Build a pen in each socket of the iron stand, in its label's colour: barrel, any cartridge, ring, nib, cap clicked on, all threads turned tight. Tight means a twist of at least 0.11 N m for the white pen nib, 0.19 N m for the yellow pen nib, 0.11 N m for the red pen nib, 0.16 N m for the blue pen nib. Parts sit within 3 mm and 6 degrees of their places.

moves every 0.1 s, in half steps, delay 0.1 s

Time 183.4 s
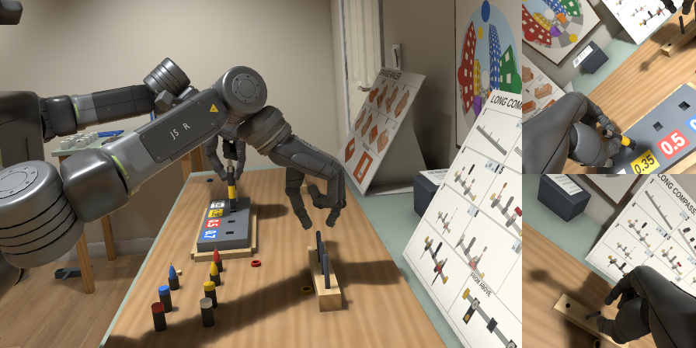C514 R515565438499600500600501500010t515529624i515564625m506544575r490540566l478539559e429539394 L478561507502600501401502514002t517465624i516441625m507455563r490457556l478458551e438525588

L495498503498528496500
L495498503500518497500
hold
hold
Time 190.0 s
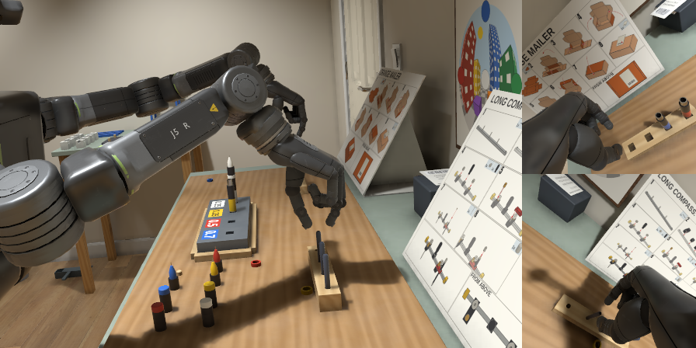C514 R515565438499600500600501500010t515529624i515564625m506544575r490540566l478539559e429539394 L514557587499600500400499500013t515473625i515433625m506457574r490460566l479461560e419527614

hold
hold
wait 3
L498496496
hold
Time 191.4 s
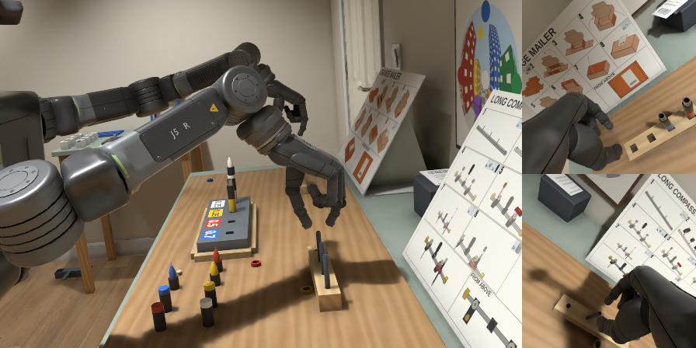C514 R515565438499600500600501500010t515529624i515564625m506544575r490540566l478539559e429539394 L515556587500600500400500500013t515473625i515433625m506457574r490460566l479461560e419527614

R496532499
R497526497
hold
hold
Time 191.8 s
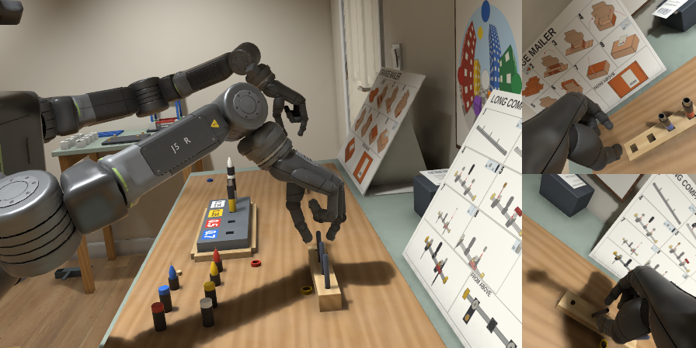C514 R515571438499600500600501501010t515529624i515564625m506544575r490540566l478539559e428542393 L515556587500600500400500500013t515473625i515433625m506457574r490460566l479461560e419527614

R497498500
L497498500
hold
Rt500505500i500496500
hold
Rt500505500i500496500
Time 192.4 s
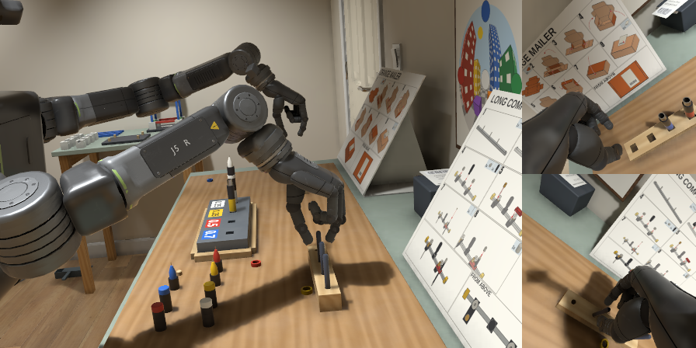C514 R514571438499600500600501500006t515532624i515562625m506544574r490540566l478539559e428542393 L515556587500600500400500500013t515473625i515433625m506457574r490460566l479461560e419527614

Rt500505500i500496500
Rt500505500i500496500
Rt500505500i500496500
Rt500505500i500495500
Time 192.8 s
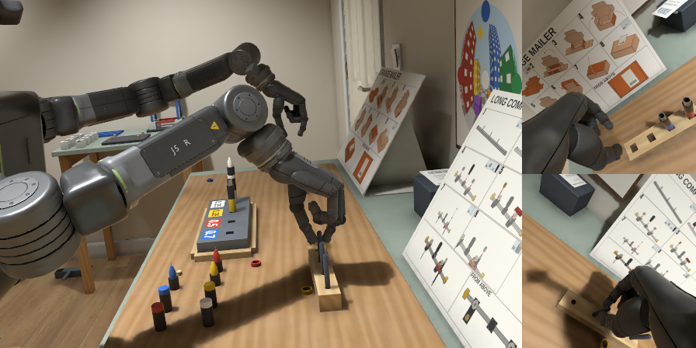C514 R514571438499600500600501500000t515537625i516558626m506544574r490540566l478539559e428542393 L515556587500600500400500500013t515473625i515433625m506457574r490460566l479461560e419527614

Rt501503499i501496499r500500499
Rt501505497i501494497m500500497r500500497l501500498
hold
R498482499t500509498i501492498m500500497r500500497l501500497
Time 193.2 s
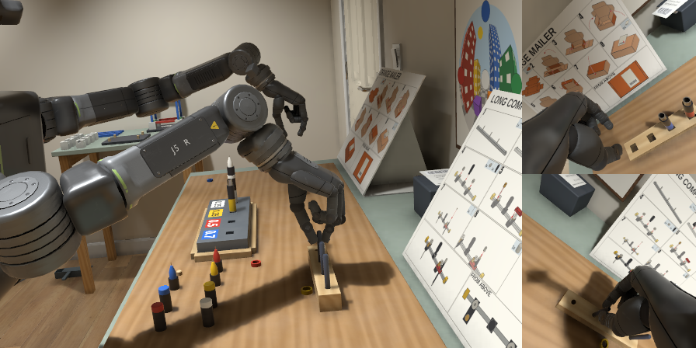C514 R515571438499600500600501500000t515538624i516556625m506544573r490540565l479539558e428542393 L515556587500600500400500500013t515473625i515433625m506457574r490460566l479461560e419527614

R498450499m500500497r500500497
R496418502m500500497r500500497l500500498
R494400508
R488398521t501508498m500500497r500501498l500501498
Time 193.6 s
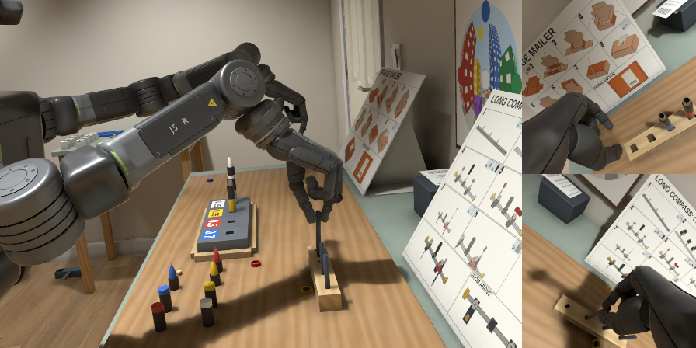C514 R514560438499600500600501500000t514539625i516556626m506544569r490540561l479539556e429538394 L515556587500600500400500500013t515473625i515433625m506457574r490460566l479461560e419527614

R479404539
R468422559e518458525
R459446577e519468528
R451472589e519482531
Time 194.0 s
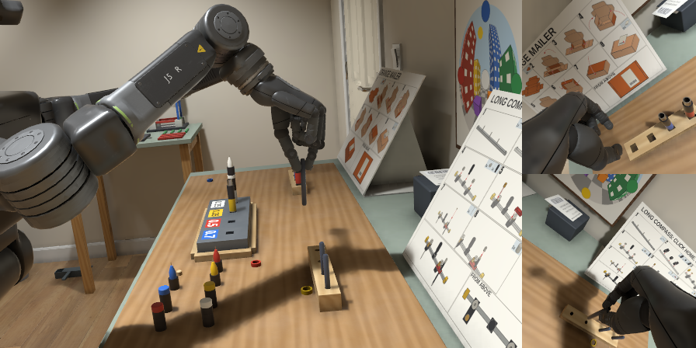C514 R510543447500600500600500500000t514539625i516556626m506544567r491541560l479540554e432529398 L515557587500600500400500500013t515473625i515433625m506457574r490460566l479461560e419527614

R449488595
R448496597t502508497r499501499
R449498595
R449498595
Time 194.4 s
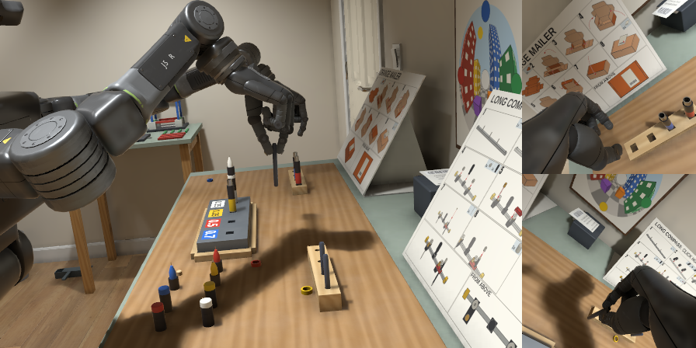C514 R499541467500600500600500500000t515539625i516557626m506544567r490541559l479540554e436527405 L515556587500600500400500500013t515473625i515433625m506457574r490460566l479461560e419527614

R449498595
R448498597e522488562
R448498597e518472558
R448500594e513460557
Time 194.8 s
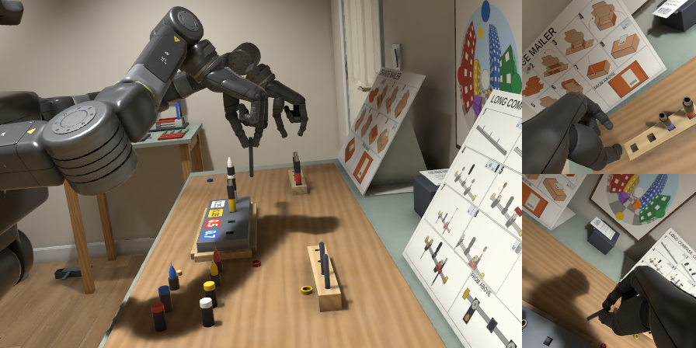C514 R489541487500600500600500500000t515539625i516556626m506544567r490542559l479540554e441526416 L515556587500600500400500500013t515473625i515433625m506457574r490460566l479461560e419527614

R449502592e511454560
R456510580e507462552
R468522556e504476537
R481524531e501484518
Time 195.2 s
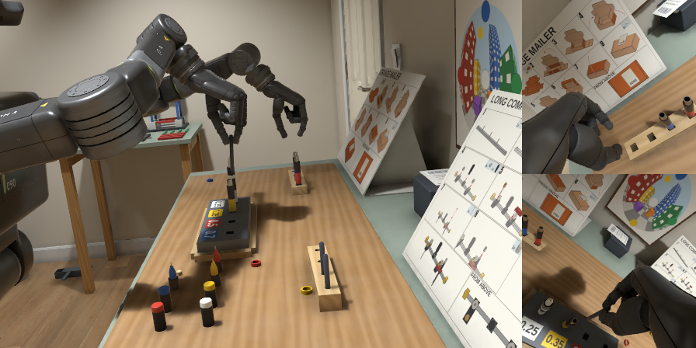C514 R480543505500600500600500500000t515539625i516556626m506544567r490542559l479540554e443517428 L514557587500600500400500500013t515473625i515433625m506457574r490460566l479461560e419528614

R491512511
hold
hold
hold
hold
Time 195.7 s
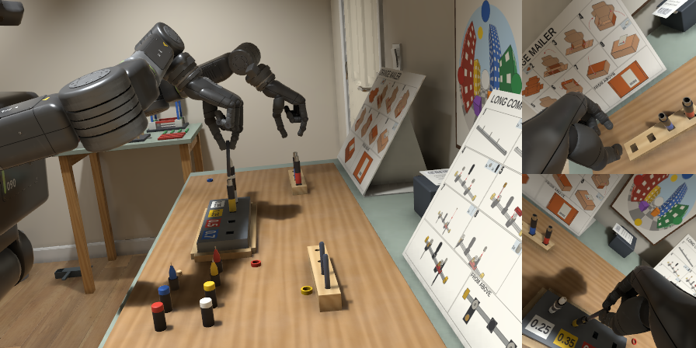C514 R478545508499600500600501500000t515539625i516556626m506544567r490542559l479540554e443515430 L515556587500600500400500500013t515473625i515433625m506457574r490460566l479461560e419527614

R497498497
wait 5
R498498496
hold
hold
hold
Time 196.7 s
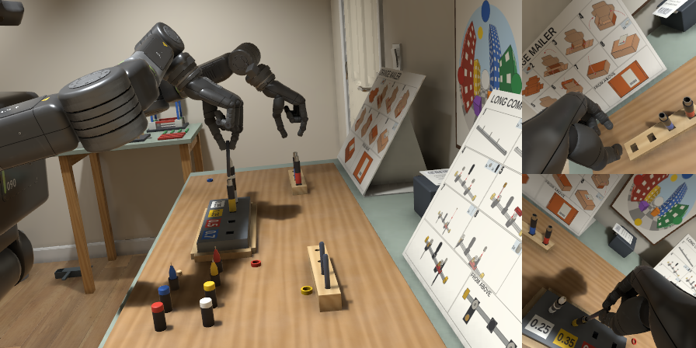C514 R478545507499600500600501500000t515539625i516556626m506544567r490542559l479540554e443515430 L515556587500600500400500500013t515473625i515433625m506457574r490460566l479461560e419527614

R495498496503500497500
R491500495505500491500
R489502494505500491500
R494506495504500495500t501507498i502491497
R498510496
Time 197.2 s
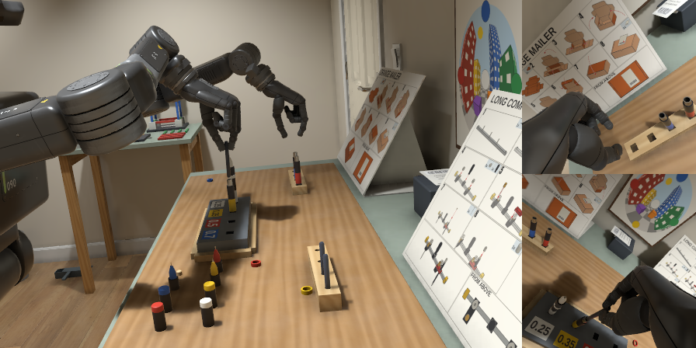C514 R477546507504600502600496500000t515539625i516556626m506544567r490542559l479540554e443516428 L515556587500600500400500500013t515473625i515433625m506457574r490460566l479461560e419527614

R498512499
R498510499
R497504497
R497498497
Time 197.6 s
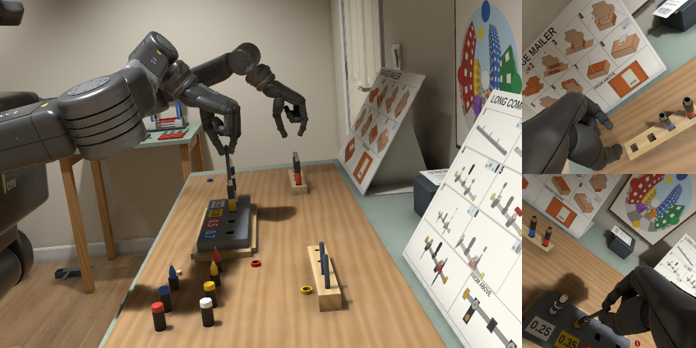C514 R477548507504600503600496500000t515538625i517556626m506544567r490542559l479540554e443518427 L515556587500600500400500500013t515473625i515433625m506457574r490460566l479461560e419527614

hold
R498498499
hold
hold
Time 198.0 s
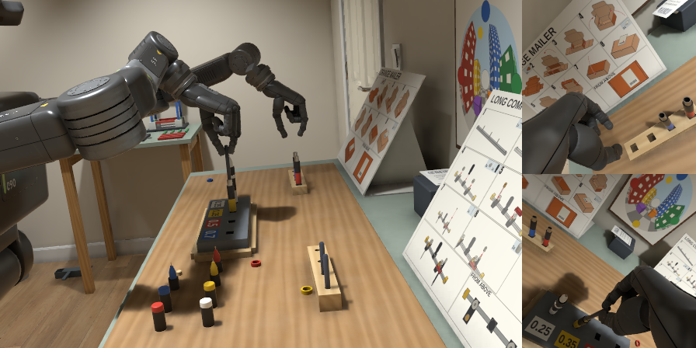C514 R477547507504600503600496500000t515538625i517556626m506544567r490542559l479540554e443518427 L515557587500600500400500500013t515473625i515433625m506457574r490460566l479461560e419527614

hold
Rt501505498i500494498
Rt500502500i500498500
Rt500499500i500501500
Rt500499500i500501500
Rt500498500i500502500
Rt500498500i500503500
Rt500494500i499506500m500500502r500500501l500500501
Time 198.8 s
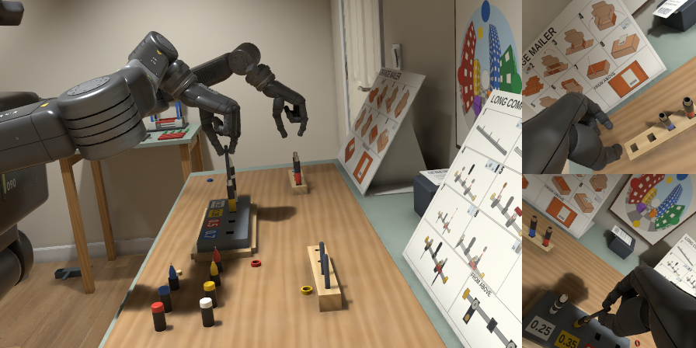C514 R477548507504600503600496500000t515536625i516558626m506544567r490542559l479540554e443518428 L515556587500600500400500500013t515473625i515433625m506457574r490460566l479461560e419527614

Rt500494499i499506499m500501503r500500502l500500502
Rm500501504l500500503
Rm500501503r500500502l500500502
R497490497r500500502l500500502
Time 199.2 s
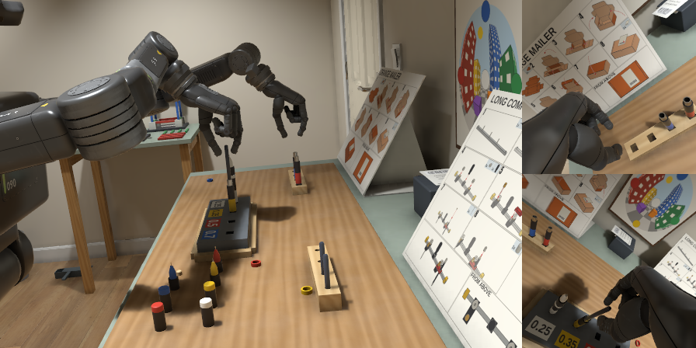C514 R477548507504600503600496500008t515530624i516563625m506545570r490541561l478540556e443518427 L515556587500600500400500500013t515473625i515433625m506457574r490460566l479461560e419527614

R497466497m500500502r500500502
R498446499r500500502
R498458499r500500502l500500501
Rm500499501
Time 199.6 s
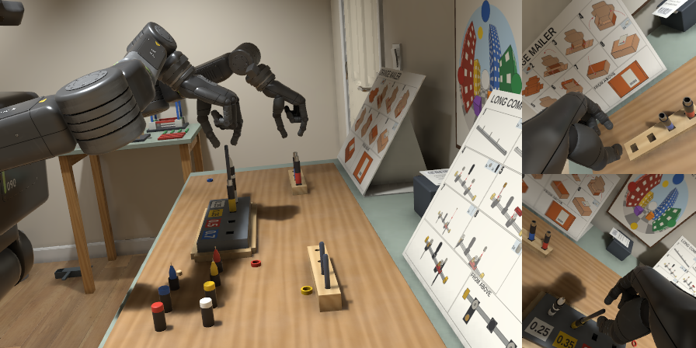C514 R477542507504600503600496500010t515530624i516564625m507545572r490541563l478540558e443515428 L515556587500600500400500500013t515473625i515433625m506457574r490460566l479461560e419527614

hold
Rm500499501r500499501l501499501
Rm500500501
R497498497t506502501i499504501m500500502
Rt530516496i499524501m499502518r500497506l501499502
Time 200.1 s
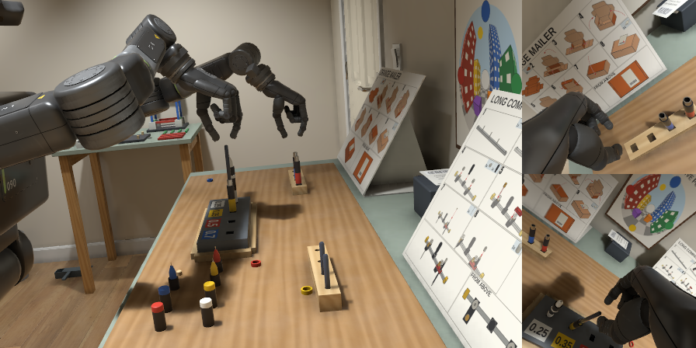C514 R477540507504600503600496500009t515530624i516564625m507544574r490541565l478540559e443514429 L515556587500600500400500500013t515473625i515433625m506457574r490460566l479461560e419527614

Rt547534483i502554491m496533548r498509535l499501519
Rt543550467i508565476m496586541r494552554l492525542
Rt517555457i510550473m495600509r493595531l482568533
Rt490544465i509525481m502571483r493592495l482581503
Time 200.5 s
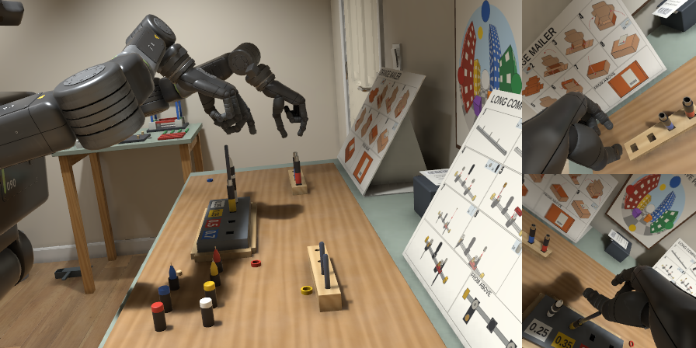C514 R477540507504600503600496500021t563561609i517616618m503578624r488551604l478542582e443514429 L515556587500600500400500500013t515473625i515433625m506457574r490460566l479461560e419527614

Rt488524481i505510490r499553478l488556484
Rt492508494i502504496m503510491l498521485
Rt497502500m501506494r501506494l500505495
R506512499499500492500t498501500r500503497
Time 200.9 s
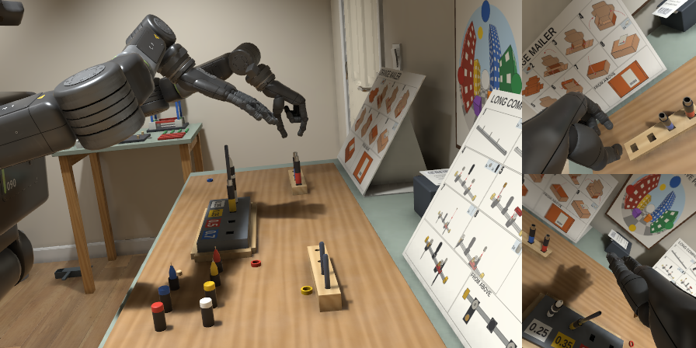C514 R477540507504600503600496500028t558603575i526642598m504649606r482642601l460621587e443514429 L515556587500600500400500500013t515473625i515433625m506457574r490460566l479461560e419527614

R516534503498500478500
R525554504496500463500t498501500
R532564505497502456500
R532566505498502455500t499500500e506538502
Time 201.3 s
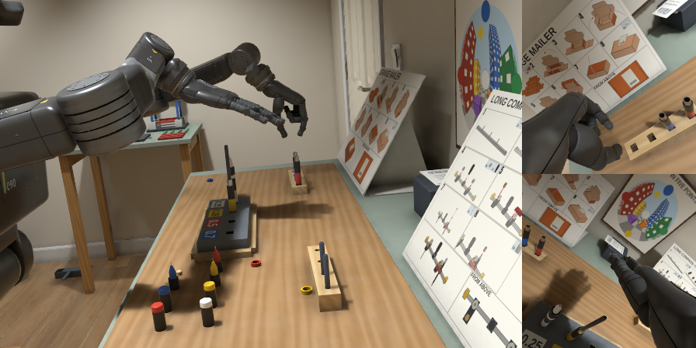C514 R481546508518598501598482500030t556604575i526643597m505654602r483645597l460623585e443517428 L515556587500600500400500500013t515473625i515433625m506457574r490460566l479461560e419527614

R529566505498500455500e505536507
R519560505499500466500t501500500e504534508
R507548503500500484500
R500540500
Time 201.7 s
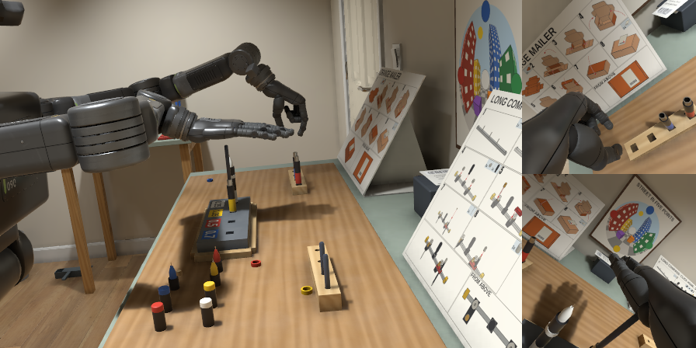C514 R488560509546589500589454500030t555604575i526643597m505654602r483645597l460623585e444524429 L515556587500600500400500500013t515473625i515433625m506457574r490460566l479461560e419527614

R497536500
R497534500
R496542499
R500546497
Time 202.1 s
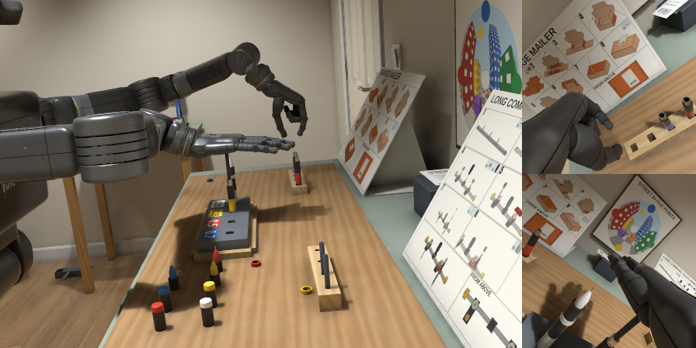C514 R488566510547588500588453500030t556604575i526643597m505654602r483645598l460623585e444529430 L514556587500600500400500500013t515473625i515433625m506457574r490460566l479461560e419527614

R500552497e502524504
R500554497e501524506
R500552497500500497500e500526503
R498550496e499528504
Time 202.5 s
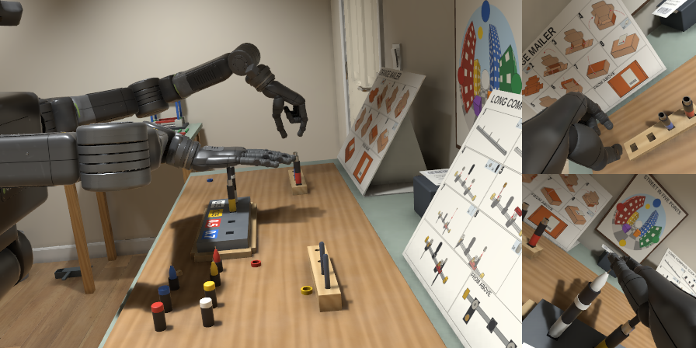C514 R488573510546589500589454500030t556604575i526643597m505654602r483645598l460623585e445532430 L514557587499600500400499500013t515473625i515433625m506457574r490460566l479461560e419528614

R498552496e499530504
R498542496e499524504
R498530496
hold
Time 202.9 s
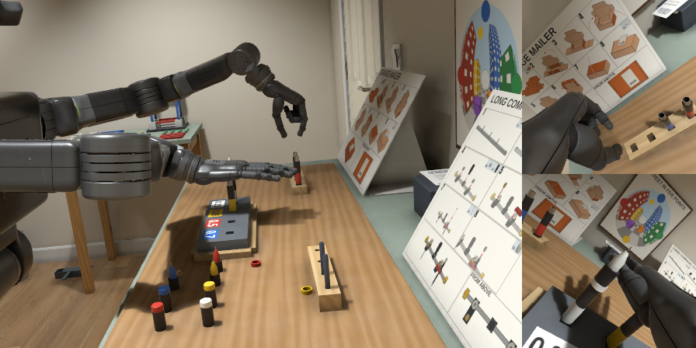C514 R488580510546589500589454500030t556604575i526643597m505654602r483645598l460623585e445536431 L514556587500600500400500500013t515473625i515433625m506457574r490460566l479461560e419528614

hold
hold
R498516496
R500522497
R500526497
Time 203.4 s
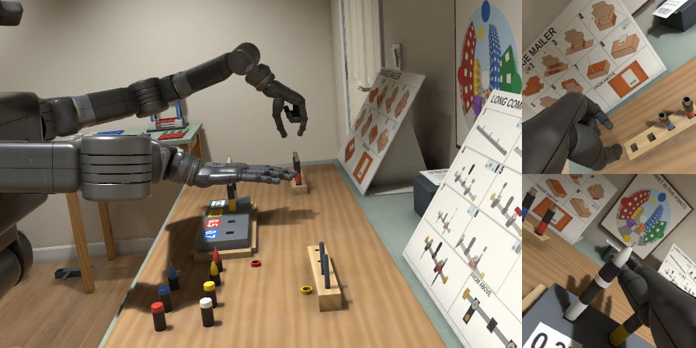C514 R488581510546589500589454500030t556604575i526643597m505654602r483645598l460623585e444536431 L514556587500600500400500500013t515473625i515433625m506457574r490460566l479461560e419528614

R498530496
R500498497500500500500
hold
R503500497
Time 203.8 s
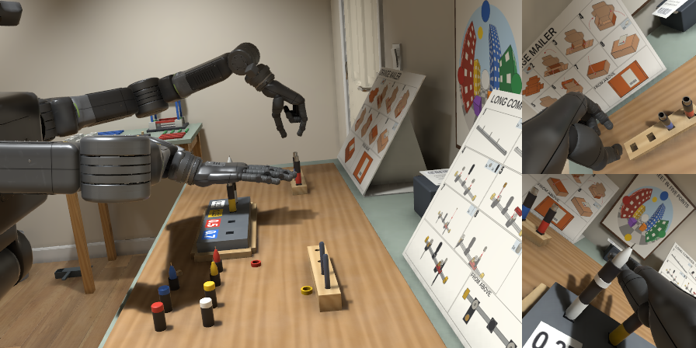C514 R488580510544590500590456501030t556604575i526643597m505654602r483645598l460623585e444536431 L514557587500600500400500500013t515473625i515433625m506457574r490460566l479461560e419528614

hold
hold
R498500496500500497500
hold
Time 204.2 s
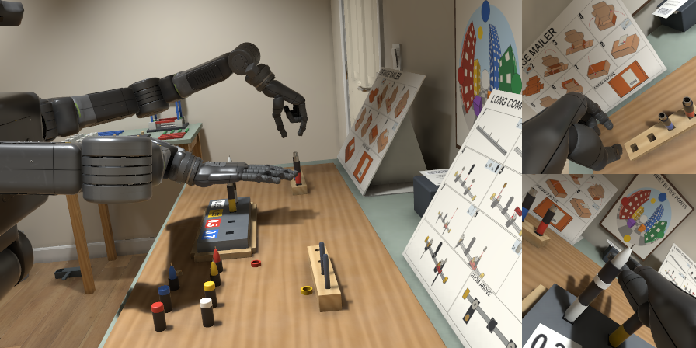C514 R488580510546589500589454500030t556604575i526643597m505654602r483645598l460623585e444537431 L514556587500600500400500500013t515473625i515433625m506457574r490460566l479461560e419528614

R498492496
R498460496
R498426496e501458496
R500398497e500440497
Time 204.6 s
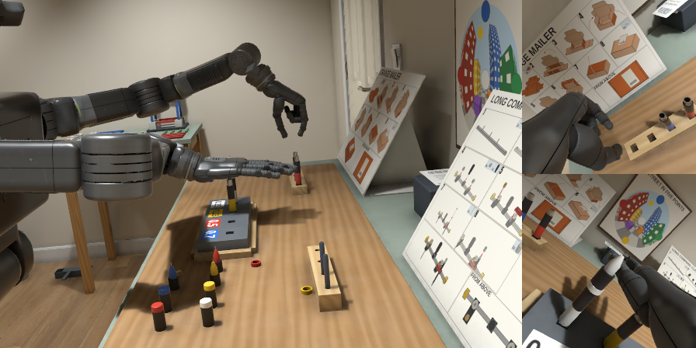C514 R488576510547589500589453501030t556604575i526643597m505654602r483645598l460623585e444535430 L515557587500600500400500500013t515473625i515433625m506457574r490460566l479461560e419528614

R498388499e498438499
R497388500e497442500
R497408497e497456500
R497446497e497472500
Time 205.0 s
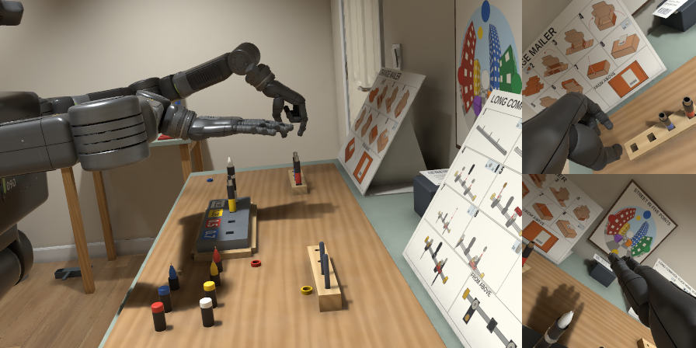C514 R488554510547588500588453501030t556604575i526643597m505654602r483645598l460623585e444523430 L514556587500600500400500500013t515473625i515433625m506457574r490460566l479461560e419527614

hold
hold
R498500499
hold
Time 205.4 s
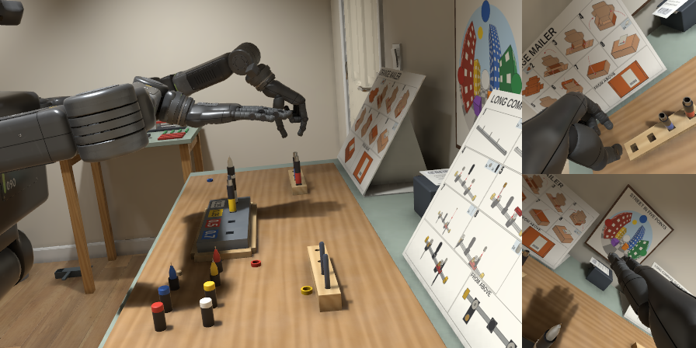C514 R488550510547588500588453501030t556604575i526643597m505654602r483645598l460623585e444520429 L515556587500600500400500500013t515473625i515433625m506457574r490460566l479461560e419527614

Rt505497502i499498503m500497503
Rt521476515i496488512m499468521r500486512l500497503
Rt519447533i492475521m499422518r502445523l503475516
Rt492420545i491468522m501401480r506407498l512433511
Rt447410535i493474514m503428451r507415459l518423477
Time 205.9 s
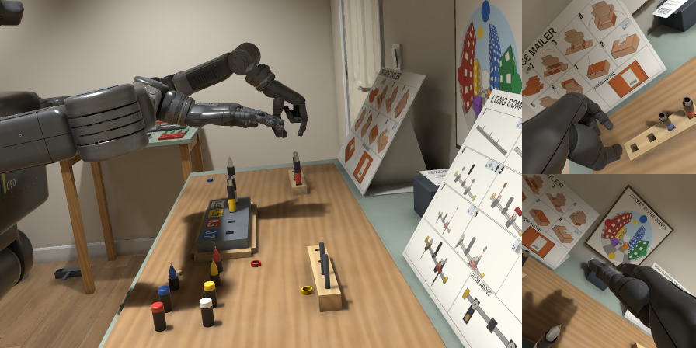C514 R488550510547588500588453501026t577569598i520626614m503594625r484607619l462606598e444520430 L515556587500600500400500500013t515473625i515433625m506457574r490460566l479461560e419527614

Rt445438518r505454451l512447460
Rt464463501i499495502l509485465
Rt488485497m500499495l504499486
Rt492494498r500500495l502500495
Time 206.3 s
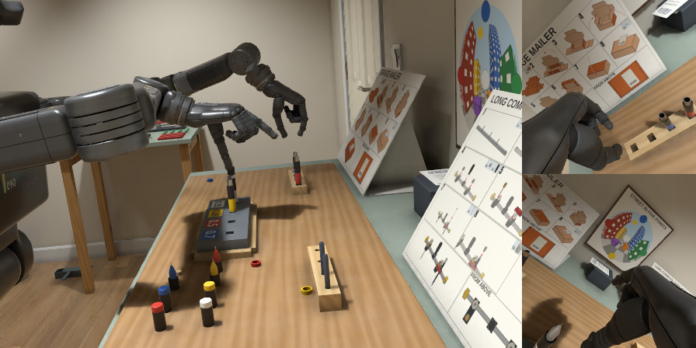C514 R488550510547588500588453501069t522491624i515606623m506544576r490540571l478539562e444520430 L515556587500600500400500500013t515473625i515433625m506457574r490460566l479461560e419527614

Rt494501500i500497501r500501496l501500498
Rt496507501i500488502
Rt499511501i500484499
Rt500512500i500486496r500500499
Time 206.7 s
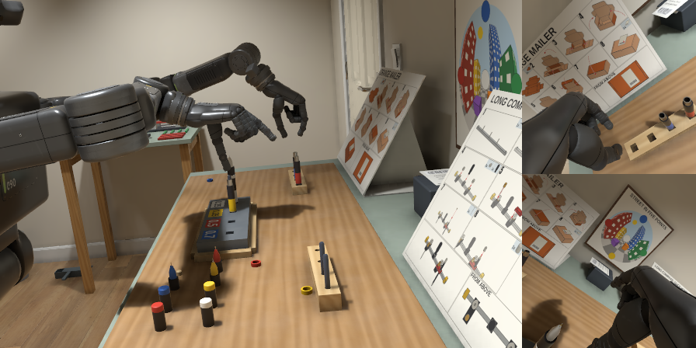C514 R488550510547588500588453501062t515493624i515597625m506543574r490540567l479539559e444520430 L515556587500600500400500500013t515473625i515433625m506457574r490460566l479461560e419527614

Rt500511496i500489488
Rt500511490i501489484
Rt500512484i501490488
Rt500509486i501490494
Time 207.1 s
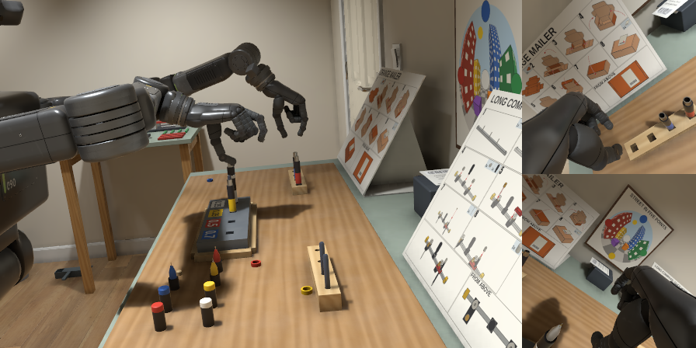C514 R488550510547588500588453501037t516509618i516579611m506543574r490540566l479539559e444520430 L515556587500600500400500500013t515473625i515433625m506457574r490460566l479461560e419527614

Rt501511492i501491499
Rt501511497i500495500
Rt500503500i500499500
Rt500500499i501496499m500500498r500500498l500500498
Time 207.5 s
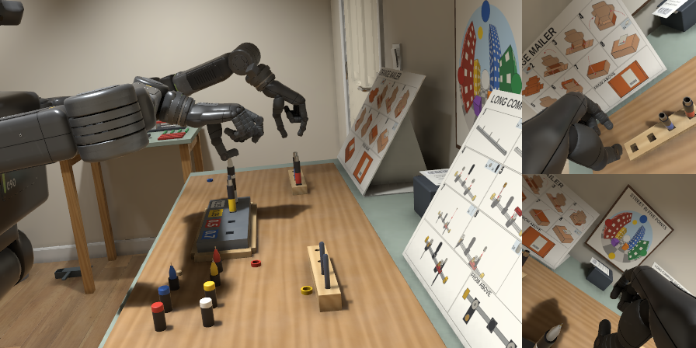C514 R488550510547588500588453501019t517523607i517570608m506543574r490540566l479539559e444520430 L515556587500600500400500500013t515473625i515433625m506457574r490460566l479461560e419527614

Rt500500499i500498500m500501500r499500500l500500501
Rt501502499i500499500m500500501r500500501l500500501
Rt500501500i499500500m500500501r500500501l500500501
Rt500502500i500497499m500500499r500500498l500500499
Rt500502500i500501500m500500499r500500499l501500500
Ri500499500
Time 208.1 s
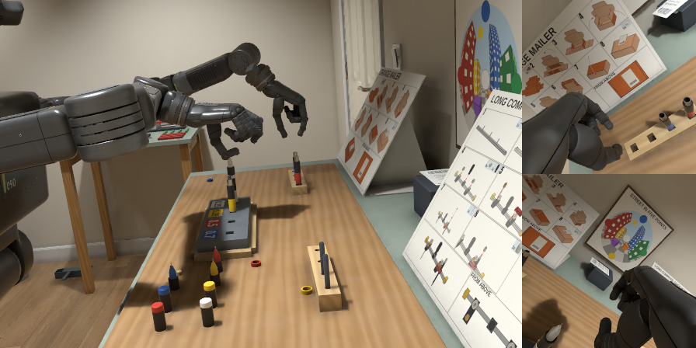C514 R488550510547588500588453501016t517524606i517567607m506544574r490540565l478539559e444520430 L515556587500600500400500500013t515473625i515433625m506457574r490460566l479461560e419527614

Ri500501500m500500501r500500501l500500501
Rt500501500
Ri500501500
R503506480503510500500
R509516451507524503500
R514528424512538507500
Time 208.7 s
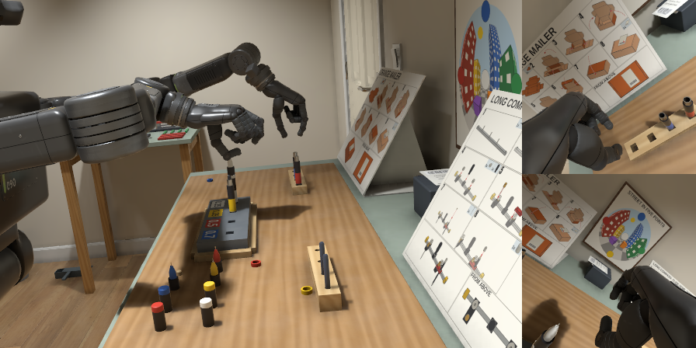C514 R489551507546589499588454496015t517526606i517568607m506544574r490540566l478539560e444520429 L514556587500600500400500500013t515473625i515433625m506457574r490460566l479461560e419527614

R520532408514548508500e497528472
R522538402514552511500e496526473
R520538401514554511500e494526472
R520536401515552510500e493528471
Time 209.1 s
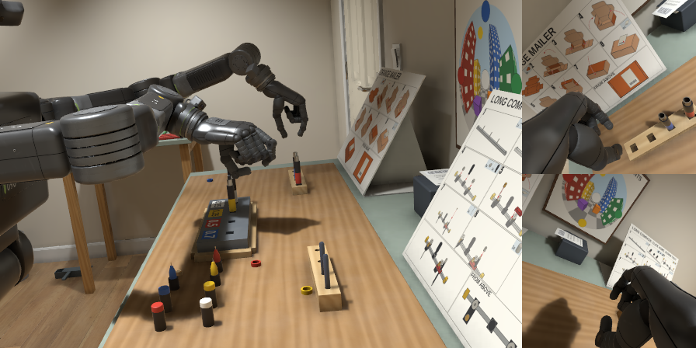C514 R493559489539592494585462462015t517526606i517568607m506544574r490540566l478539560e443526423 L515556587500600500400500500013t515473625i515433625m506457574r490460566l479461560e419528614

R520538401515552510500e491514470
R522538399514552511500e489488468
R522536399514554511500e490468474
R523536398515554510500e490466477
